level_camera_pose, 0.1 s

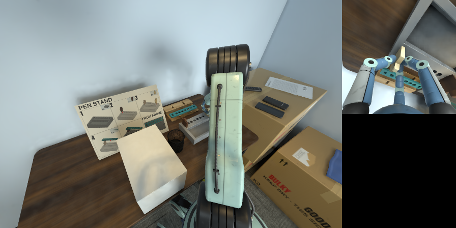R 242 564 653, -8 98 16, -86 2 -52, 4, tips 0 -15 146, 5 5 144, -5 5 145. Base. Head -58 42. Camera 1384, 0 67 74, 100 0 0
R560641413492598516414502448004t500500500i500500500m500500500 B500500500 E500500

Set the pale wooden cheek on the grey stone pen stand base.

R561642413492598516414502448009t500517491i482487486m518487485
